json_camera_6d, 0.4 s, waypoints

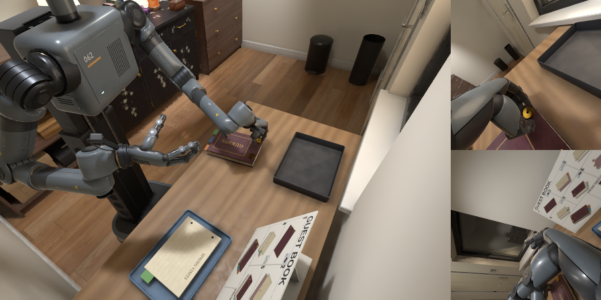R -124 -46 662, 64 -70 32, 76 64 -13, 96, tips 17 -13 122, 29 106 123, 6 107 125, -18 107 121. L 141 -44 1069, 3 71 71, -62 57 -54, 28, tips 17 -24 123, 26 -70 125, 6 -68 124, -13 -42 58. Camera 812, -5 -68 -73
{"right": {"position": [-0.124, -0.046, 0.662], "rotation": [0.113, -0.323, -0.940, 0.761, 0.636, -0.127], "gripper": 0.096, "thumb": [0.017, -0.013, 0.122], "index": [0.029, 0.106, 0.123], "middle": [0.006, 0.107, 0.125], "ring": [-0.018, 0.107, 0.121]}, "left": {"position": [0.141, -0.044, 1.069], "rotation": [0.780, 0.423, -0.461, -0.625, 0.566, -0.538], "gripper": 0.028, "thumb": [0.017, -0.024, 0.123], "index": [0.026, -0.070, 0.125], "middle": [0.006, -0.068, 0.124], "ring": [-0.013, -0.042, 0.058]}}

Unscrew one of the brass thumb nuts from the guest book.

{"right": {"position": [-0.124, -0.047, 0.663], "rotation": [0.113, -0.323, -0.940, 0.760, 0.637, -0.128], "gripper": 0.096, "thumb": [0.017, -0.013, 0.122], "index": [0.029, 0.106, 0.124], "middle": [0.006, 0.107, 0.125], "ring": [-0.018, 0.107, 0.121]}, "left": {"position": [0.138, -0.046, 1.070], "rotation": [0.007, 0.717, -0.697, -1.000, 0.020, 0.011], "gripper": 0.033, "thumb": [0.017, -0.022, 0.123], "index": [0.025, -0.072, 0.125], "middle": [0.006, -0.072, 0.124], "ring": [-0.013, -0.040, 0.066]}}
